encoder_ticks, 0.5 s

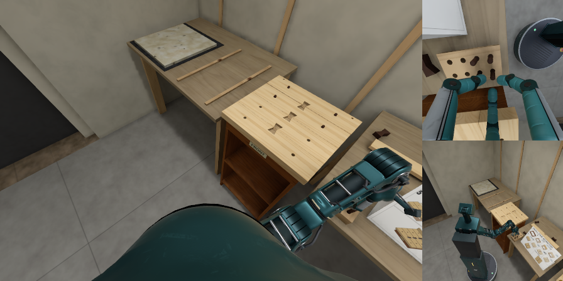R joints 65 36 95 -16 -94 -161, 264 -478 105, 0 0 -100, 2 100 0, 23, tips 0 -22 152, 16 9 152, -16 9 152. Torso joints 633. Base. Camera 102 -4 698, 58 -3 -82, -6 -100 0
2793,2455,3128,1861,981,219,23,0,-22,152,16,9,152,-16,9,152,633,0,0,2048

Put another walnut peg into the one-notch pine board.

2793,2428,3099,1862,1035,235,26,0,-22,153,19,11,153,-18,10,152,633,0,0,2048
